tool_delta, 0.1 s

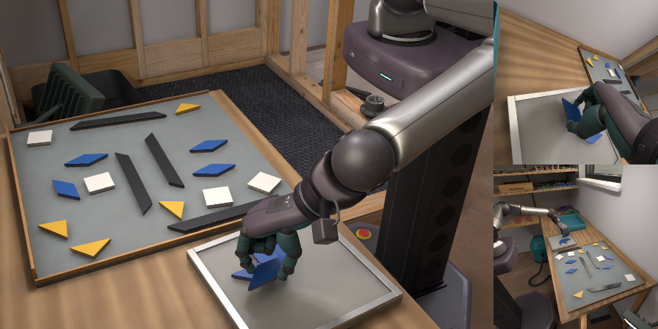R 28 589 586, -1 100 1, -96 -1 27, 18, tips 15 24 124, 15 70 125, 7 43 67, -10 41 60, -21 40 55. Base. Camera 650, 0 57 83, 100 0 0

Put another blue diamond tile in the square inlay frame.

R507489505501501500486t500505499i501497500m500500500r500500500l500499500 B500500500
